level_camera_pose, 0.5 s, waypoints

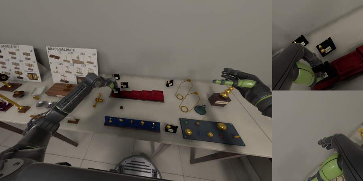R 367 242 311, -62 20 76, 77 0 64, 96, tips 15 -12 123, 21 106 124, 4 106 125, -13 107 122, -28 104 102. L -153 495 476, 25 97 3, -11 5 -99, 4, tips 15 -35 125, 24 -53 126, 6 -55 125, -10 -43 56, -22 -41 51. Base. Camera 552, 0 73 68, 100 0 0
R592560328438520576577500564096t500500500i500500500m500500500r500500500l500500500 L462624369525597503489505401004t500500500i500500500m500500500r500500500l500500500 B500500500

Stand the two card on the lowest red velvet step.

R592560328437520575577499564096 L462624369525597503489505401000t500487496i499506497m500505498r500501500
